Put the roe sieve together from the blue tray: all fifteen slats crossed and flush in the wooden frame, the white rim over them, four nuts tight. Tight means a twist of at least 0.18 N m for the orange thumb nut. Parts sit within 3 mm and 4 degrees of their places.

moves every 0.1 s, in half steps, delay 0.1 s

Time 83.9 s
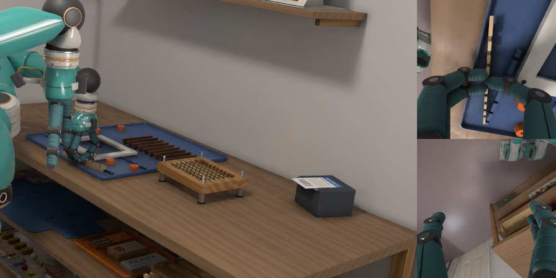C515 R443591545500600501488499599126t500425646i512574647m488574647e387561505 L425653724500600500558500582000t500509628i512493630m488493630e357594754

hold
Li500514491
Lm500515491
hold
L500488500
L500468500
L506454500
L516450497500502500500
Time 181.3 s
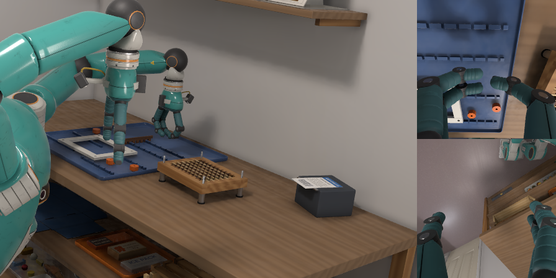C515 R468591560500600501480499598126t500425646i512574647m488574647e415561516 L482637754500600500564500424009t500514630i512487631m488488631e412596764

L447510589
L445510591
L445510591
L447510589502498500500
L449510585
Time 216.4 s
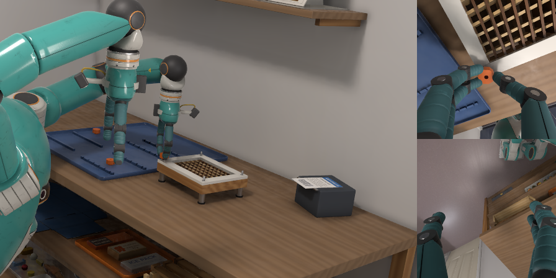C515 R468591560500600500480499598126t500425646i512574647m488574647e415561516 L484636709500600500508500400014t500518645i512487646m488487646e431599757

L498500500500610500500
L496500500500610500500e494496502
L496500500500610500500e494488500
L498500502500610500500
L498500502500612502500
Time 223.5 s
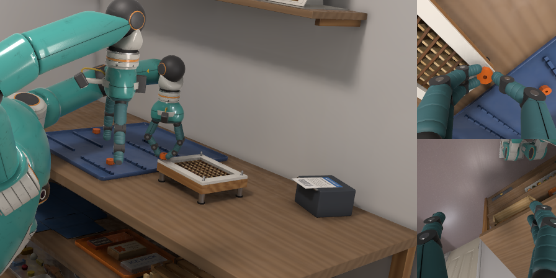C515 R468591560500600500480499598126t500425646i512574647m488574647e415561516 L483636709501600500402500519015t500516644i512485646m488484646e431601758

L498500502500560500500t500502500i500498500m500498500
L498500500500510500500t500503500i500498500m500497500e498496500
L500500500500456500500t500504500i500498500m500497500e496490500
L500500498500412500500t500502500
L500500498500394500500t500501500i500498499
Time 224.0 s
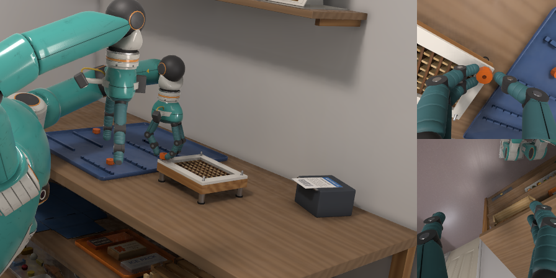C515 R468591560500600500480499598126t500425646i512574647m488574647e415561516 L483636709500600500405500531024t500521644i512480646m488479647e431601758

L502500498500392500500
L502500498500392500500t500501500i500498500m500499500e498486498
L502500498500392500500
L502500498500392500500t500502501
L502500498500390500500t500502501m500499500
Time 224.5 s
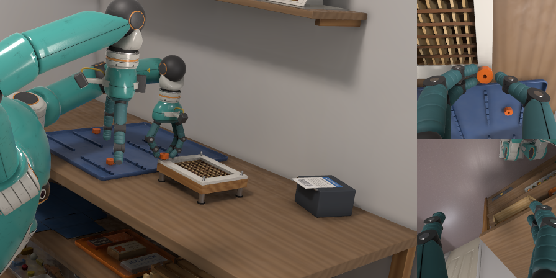C515 R468591560500600500480499598126t500425646i512574647m488574647e415561516 L483636709500600500424500435026t500522644i512478646m488478647e431599757

L504500500500392500500i500499501
L504500500500392500500i500499500e496486498
L502500500500392500500t500501500i500499500
L502498500502392500500
L502500502502392500500
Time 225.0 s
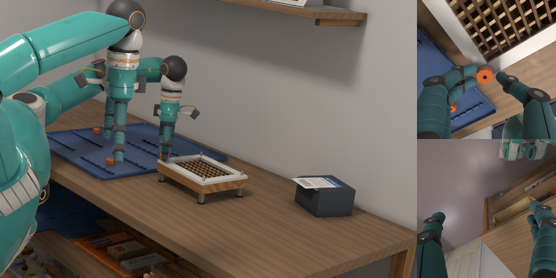C515 R468591560500600500480499598126t500425646i512574647m488574647e415561516 L484636709500600500516500401029t500524645i512477646m488477647e430597757

L502500502500392500500
L502500502500392500500
L500500502500392500500e494490500
L500500502500390500500
L500500504502392500500
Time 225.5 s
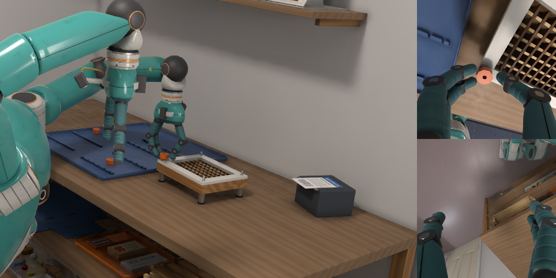C515 R468591560500600500480499598126t500425646i512574647m488574647e415561516 L485636709500600499593500462030t500524645i512477646m488477647e430595757

L500500504502392500500e494490500
L498500502500392500500
L498500502500392500500
L498500502500394500500
L498500502500392500500e492488500
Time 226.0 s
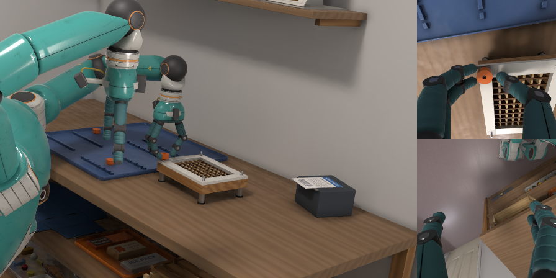C515 R468591560500600500480499598126t500425646i512574647m488574647e415561516 L484636710500600500581500559030t500524645i512477646m488477647e428593757

L498500500500392500500
L496500500500392500500
L496500500500392500500t500496500i500504500m500505500
L498500500500392500500t500495500i500505500
L498500498500400500500m500505500e496490498
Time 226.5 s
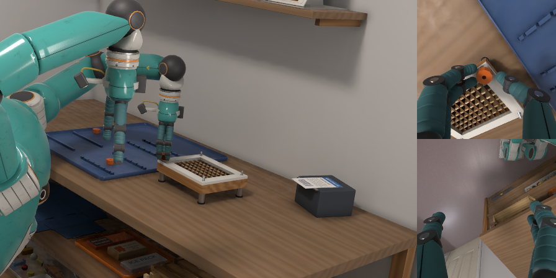C515 R468591560500600500480499598126t500425646i512574647m488574647e415561516 L484636710501600500492500600026t500522645i512479646m488479647e427591757

L498500500500440500500t500495500i500505500m500500499
Lt500495500i500505500
Lt500495500i500499500m500499500
Lt500495498i500505498m500505499
Lt500484492i500515494m500516495
Lt500474485i500524489m500524490
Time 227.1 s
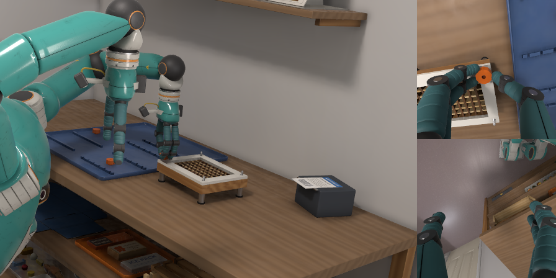C515 R468591560500600500480499598126t500425646i512574647m488574647e415561516 L483636710501600500456500590018t500516646i512481647m488480647e426590757

L500500500500508500500t500479489i500519492m500519492
L502498500500546500500i500519493m500518493
L502498500500586500500t500480490
L502498500500604500500
L502498500500606500500t500478489i500520492m500519493e502502500
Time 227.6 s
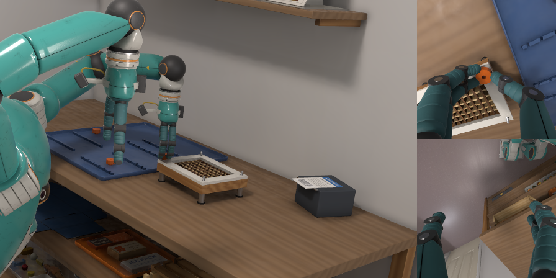C515 R468591560500600500480499598126t500425646i512574647m488574647e415561516 L484636710500600500489500599015t500515644i512484646m488482646e427591757

L502498500500608500500t500480490i500519492m500518493
L502498500500608500500
L502498498500608500500
L502498498500608500500
L502498498500608500500e504504500
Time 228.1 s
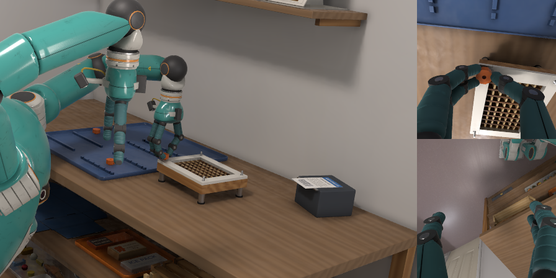C515 R468591560500600500480499598126t500425646i512574647m488574647e415561516 L484636710500600499578500562015t500515644i512484646m488482646e428593757

L500498498500608500500
L500498498500610498500t500478489i500520492m500519493
L500498498500608498500t500475486i500522490m500521491
L498498498500606500500t500472484i500524489m500523490e502504500
L498498496500608500500t500475486i500522490m500521491
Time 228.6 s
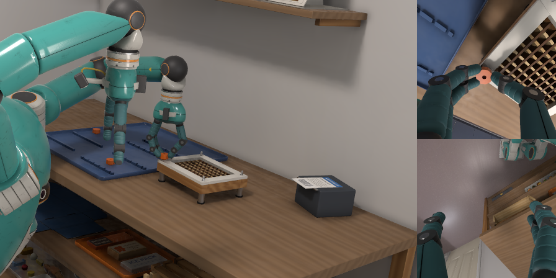C515 R468591560500600500480499598126t500425646i512574647m488574647e415561516 L485636710500600500594500465014t500515644i512484646m488483646e430595757

L498498496500608500500t500478489i500519492m500518493
L498498496500610500500t500475487i500522491m500521492
L498498498498608500500t500472484i500524489m500523490e500500500
L498500498498606500500t500471483i500525488m500524489
L498498500500608500500
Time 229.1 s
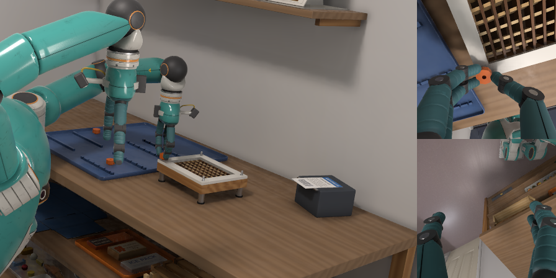C515 R468591560500600500480499598126t500425646i512574647m488574647e415561516 L484636709500600500519500402014t500515644i512484646m488483646e430597757

L498498500500610500500t500476487i500521490m500520491
L498498500498608500500t500477488i500521491m500520492
L498500500498606500500t500474486i500523490m500522491
L498498500500608500500i500522490m500521491e498504502
L498498502500610500500t500478489i500519492m500518493
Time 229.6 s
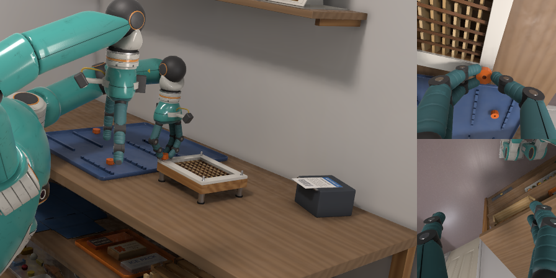C515 R468591560500600500480499598126t500425646i512574647m488574647e415561516 L483636709500600500427500432014t500515644i512484646m488483646e431600757

L498498502500606500500t500475487i500522491m500521491
L500500502500608500500t500482492i500515494m500515494
L500500502500610500500t500494498i500505499m500505499e502506500
L500498502498602500500t500501500i500499500m500499500
L500500502500560502500t500502500i500498500m500498500
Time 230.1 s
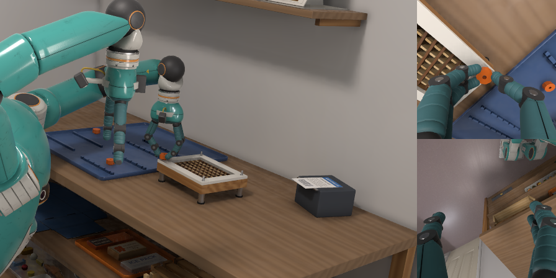C515 R468591560500600500480499598126t500425646i512574647m488574647e415561516 L483636710501600501404500528015t500516645i512484646m488483646e431601758

L500500500500510502500t500502499i500497499m500497499
L500500498500456500500t500503500i500496500m500496500
L500500498500414500500t500505500i500496500m500495500
L500500498500396500500t500505500m500498500e494484500
L500500498500394500500t500504500i500498500m500499500
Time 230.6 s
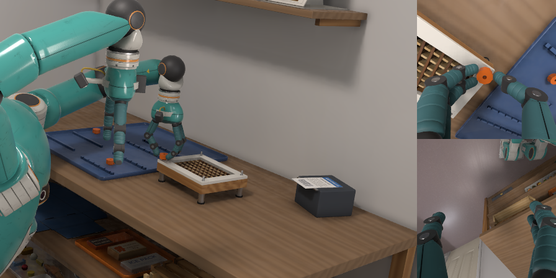C515 R468591560500600500480499598126t500425646i512574647m488574647e415561516 L483636709500600500402500521025t500520645i512479646m488478646e431602758

L500500498502394500500
L502502498500394500500
L504500498500394500500
L502500498500394500500
L502500498500394500500e498488498
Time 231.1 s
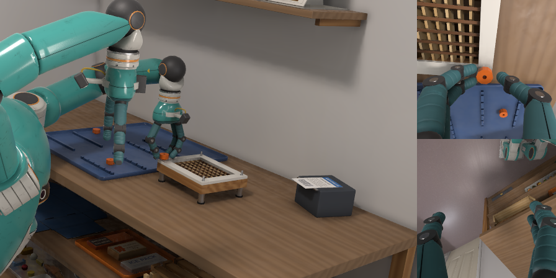C515 R468591560500600500480499598126t500425646i512574647m488574647e415561516 L484636709500600500430500428030t500524645i512477646m488477646e431599757

L504500500500394500500
L504498502500394500500
L502500502500396500500
L502500502502394500500e496486498
L502500502502394500500
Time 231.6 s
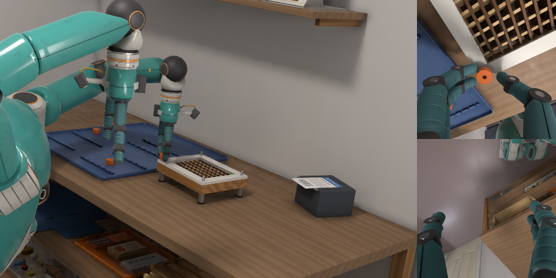C515 R468591560500600500480499598126t500425646i512574647m488574647e415561516 L484636709500600500523500403030t500524645i512477646m488477646e430597757

L500500502500394500500
L500500502500394500500
L500500502500394500500
L500500502500394500500
L500500504500394500500e496488498
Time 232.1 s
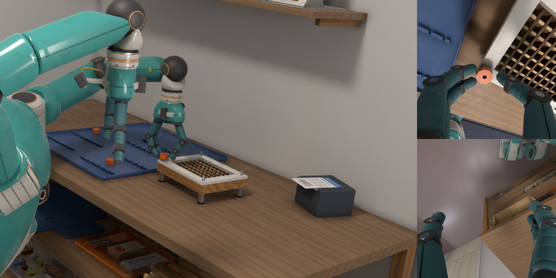C515 R468591560500600500480499598126t500425646i512574647m488574647e415561516 L485636709500600500594500467030t500524645i512477646m488477646e429595757

L500500504500396500500
L498500502500394500500
L498500500500392500500
L498500502500394500500e494486498
L498500502500394500500t500497500i500504500m500503500
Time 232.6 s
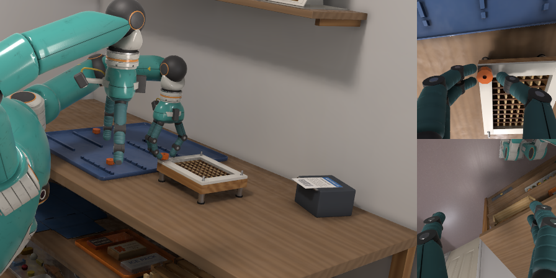C515 R468591560500600500480499598126t500425646i512574647m488574647e415561516 L484636710500600499578500562030t500524645i512477646m488477646e428593757

L496498500500394500500t500496500m500504500
L496500500500402502500i500504500
L498500500500442500500t500496500i500505500m500504500
Lt500496500m500504500
Li500505500m500499500
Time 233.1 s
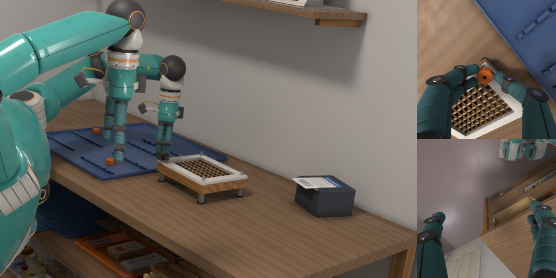C515 R468591560500600500480499598126t500425646i512574647m488574647e415561516 L484636710500600500505500600022t500520645i512482646m488480646e427591757

Lt500501500i500501500m500501500
Lt500489496i500509497m500510497
Lt500478490i500518492m500519493
L502500500500508500500t500478490i500518492
L502500500500544500500t500478490i500518493m500519493
L504500500500584500500t500478489i500518492
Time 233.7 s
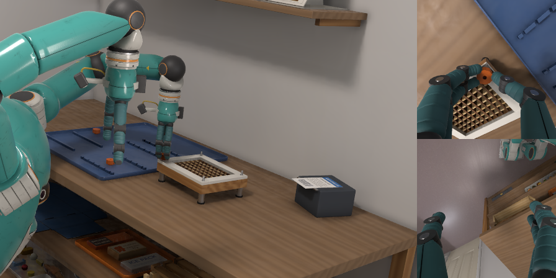C515 R468591560500600500480499598126t500425646i512574647m488574647e415561516 L484636710501600500511500599015t500516644i512485646m488483646e427591757

L504498500500602500500i500519492m500519492e506502498
L504498500500606500500t500476488i500520492m500520492
L504500498500606500500t500473486i500522490m500522491
L502500498500606500500t500471483i500525488m500524489
L502498496500606500500t500471483
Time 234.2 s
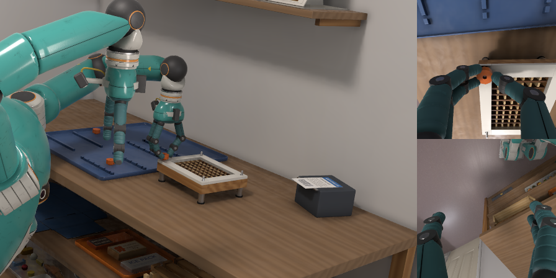C515 R468591560500600500480499598126t500425646i512574647m488574647e415561516 L484636710500600500588500548014t500516644i512485646m488483646e428593757

L502498496500606500500e504500498
L500500498500608498500
L500498498500608498500
L500498498500606500500
L500498498500606500500
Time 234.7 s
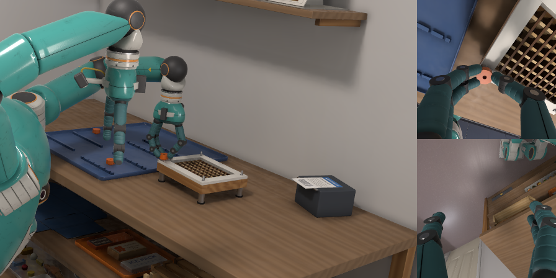C515 R468591560500600500480499598126t500425646i512574647m488574647e415561516 L485636709500600500587500451014t500515644i512485646m488483646e429595757

L498498496500606500500t500474486i500523489m500523490
L498498496500606500500t500479490i500519492m500518493e502504500
L498500498498606500500t500480490i500518492m500517493
L498498498498606500500t500477488i500520491m500520492
L498500498500606500500t500474486i500523489m500522490e502504500
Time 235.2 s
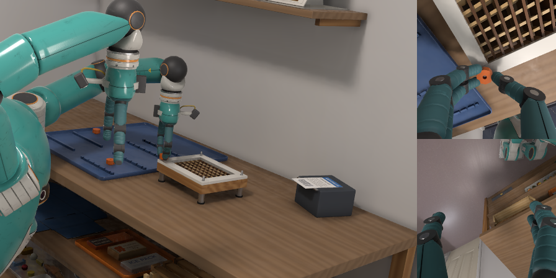C515 R468591560500600500480499598126t500425646i512574647m488574647e415561516 L484636709500600500506500400015t500516644i512485646m488483646e431597757

L496500500500606500500t500479490i500519492m500518493
L496498500498606500500i500518492m500517493
L498498502498606500500t500477488i500520491m500520492
L498500502500608500500t500474486i500523489m500522490e498504502
L498500502500606500500t500471484i500525488m500524489
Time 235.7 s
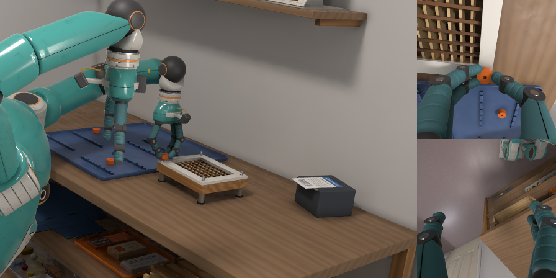C515 R468591560500600500480499598126t500425646i512574647m488574647e415561516 L484636709500600500419500442015t500516644i512485646m488483646e431599757

L498498502500606500500
L498498502500608500500t500477489i500519492m500519493
L498500502500606500500t500492497i500507498m500506498
L500500502500598502500t500501500i500499500m500499500e502504500
L500500502500560502500t500502500i500498500m500498500
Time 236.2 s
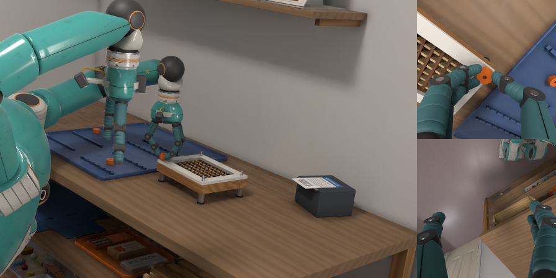C515 R468591560500600500480499598126t500425646i512574647m488574647e415561516 L483636710501600500407501536016t500516645i512484647m488483646e431602758

L500500500500512500500t500503500i500497500m500497500
L500500500500456500500t500503500i500497500m500496500
L500500498500412500500t500503500
L500502498500394500500t500501500
L500500498500392500500t500501500i500497500e498488498
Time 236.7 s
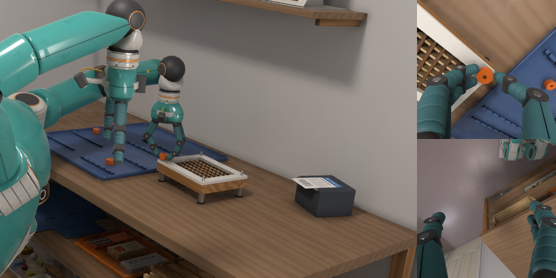C515 R468591560500600500480499598126t500425646i512574647m488574647e415561516 L483636709500600500401500510025t500521645i512480647m488478647e431601758

L502500498500392500500t500502500
L502500498500390500500
L502500498500392500500t500502501
L502500498500392500500e498486498
L504500498500392500500
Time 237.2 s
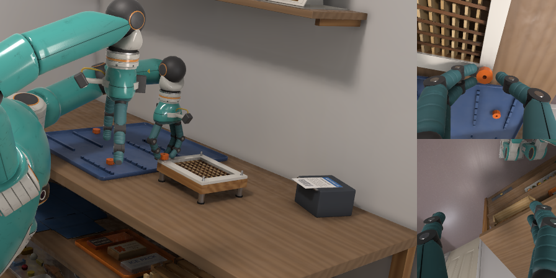C515 R468591560500600500480499598126t500425646i512574647m488574647e415561516 L484636709500600500439500420029t500523645i512478647m488477647e431599757

L504500500500390500500
L502502502500390500500
L502500502502390500500
L502498502502392500500e494488500
L502498502500392500500
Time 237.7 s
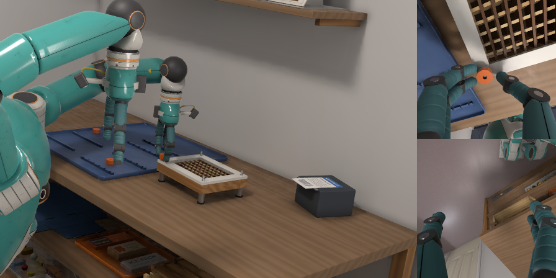C515 R468591560500600500480499598126t500425646i512574647m488574647e415561516 L484636709500600500537500407029t500524646i512478647m488477647e430597757

L502500502500392500500
L502502502500392500500
L500500502500392500500
L498500502500390500500e492488500
L498500502500390500500
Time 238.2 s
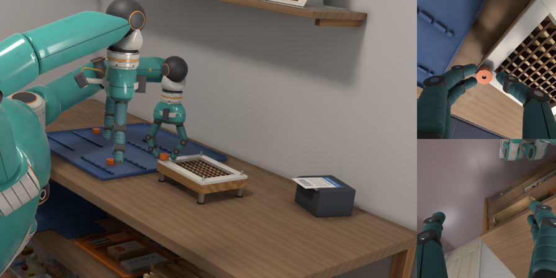C515 R468591560500600500480499598126t500425646i512574647m488574647e415561516 L485636709500600499599500484029t500524646i512478647m488477647e430595757

L498498504502392500500
L498500502502392500500
L498500502500392500500e494490500
L498500502500392500500
L498500500500390500500
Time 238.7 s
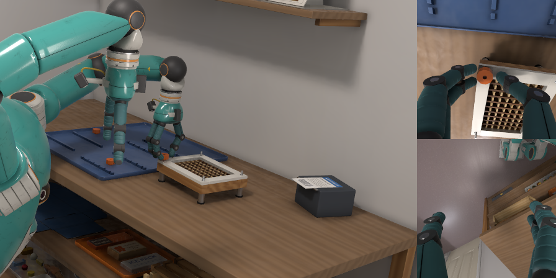C515 R468591560500600500480499598126t500425646i512574647m488574647e415561516 L484636710500600500565500576029t500524646i512478647m488477647e428593757

L498500500500392500500
L498500500500392500500t500495500i500505500m500504500e494492500
L496500500500392500500m500505500
L498500498500398500500t500494500i500505500m500505500
L498500498500438500500t500494500i500505500m500505500
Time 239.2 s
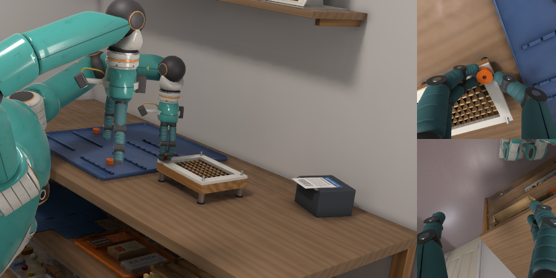C515 R468591560500600500480499598126t500425646i512574647m488574647e415561516 L483636710500600500469500595022t500520646i512481647m488480647e427591757

L500500500500482500500t500494500i500505500m500500499
Lt500493497i500505498m500506498
Lt500481491i500514494m500516494
Lt500472484i500522489m500524490
Lt500478488i500518492m500519492
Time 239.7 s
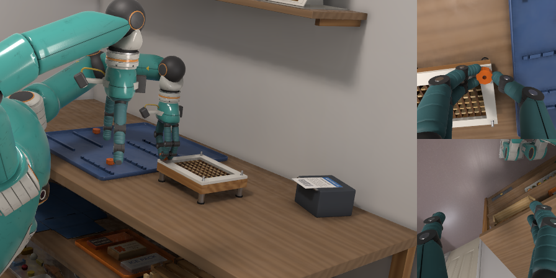C515 R468591560500600500480499598126t500425646i512574647m488574647e415561516 L483636710500600500453500588015t500516645i512484646m488482646e427591757

L500498500500508500500t500477488i500519492m500520492
L500498500500544500500t500476488e498496500
L502498500500584500500i500520492m500520492
L502498500500602500500t500475487m500521492
L502500500500604500500i500521491m500521491
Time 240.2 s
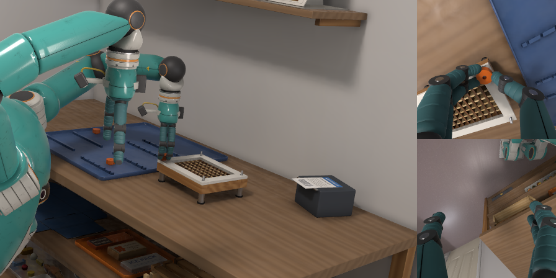C515 R468591560500600500480499598126t500425646i512574647m488574647e415561516 L484637710500600500494500600014t500515645i512484646m488483646e427591757

L502500500500606500500t500474486m500522491
L502498500500606500500i500522491e502502500
L502498500500604500500t500471483i500524489m500525489
L502500498500606500500t500470483
L502500498500606500500t500469482i500525488
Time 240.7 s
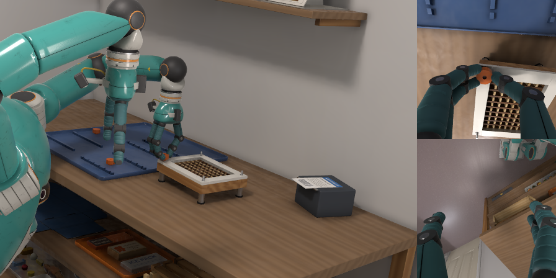C515 R468591560500600500480499598126t500425646i512574647m488574647e415561516 L484637710500600500580500560014t500515645i512485646m488483646e428593757

L502498498500606500500m500525488
L502498498500604500500e504500498
L500500498500606500500
L500500498500604498500
L500498498500606500500
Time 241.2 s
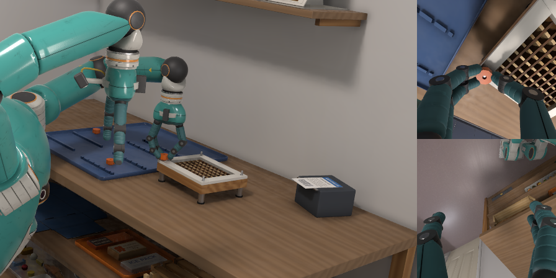C515 R468591560500600500480499598126t500425646i512574647m488574647e415561516 L485637709500600500594500465014t500515645i512485646m488483646e429594757

L498498498500606500500
L498500496498606500500
L498500496498604500500e502504500
L498498498500606500500
L498498498500606500500
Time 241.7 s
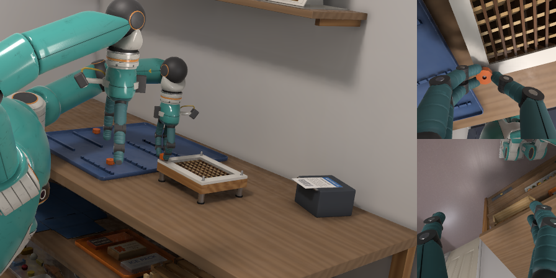C515 R468591560500600500480499598126t500425646i512574647m488574647e415561516 L484637709499600500522500402014t500515645i512485646m488483646e430597757

L498500498498606500500
L498500500498606500500e498504502
L496498500500606500500
L496498500500606500500
L498500502498606500500
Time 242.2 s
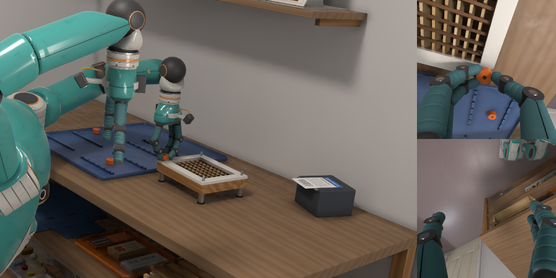C515 R468591560500600500480499598126t500425646i512574647m488574647e415561516 L484637709500600501430500429014t500515645i512485646m488483646e431599757

L498500502498604500500e498506502
L498498502500606500500
L498498502500606500500
L500500502500598500500
L500498500500564500500
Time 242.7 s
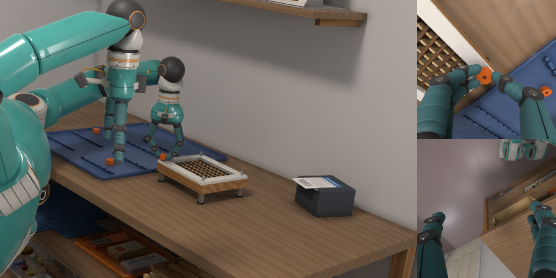C515 R468591560500600500480499598126t500425646i512574647m488574647e415562516 L483637710501600500402500518014t500515645i512484646m488484646e431601758

hold
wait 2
Lt500484493i500514495m500512496
Lt500501500i500501500m500501500
Lt500501500i500499500m500499500
Lt500502500i500498500m500497500
